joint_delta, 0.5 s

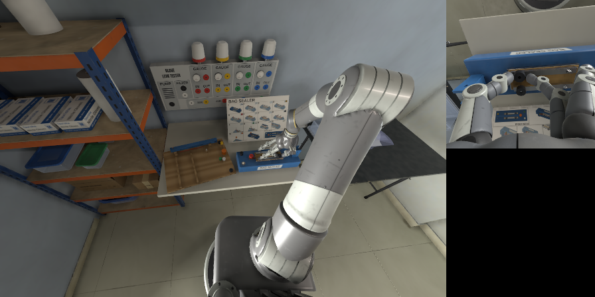R joints 27 33 10 109 -20 45 -114, 547 -167 952, 0 0 -100, 1 100 0, 25, tips 0 -26 176, 30 115 165, 0 22 177, -30 117 163. Torso joints 820. Base. Camera 15 158 1683, 61 1 -79, 2 -100 0

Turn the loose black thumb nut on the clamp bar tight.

R608521632500380514026495t500504500i500509492m500499501r500508494 B500500500
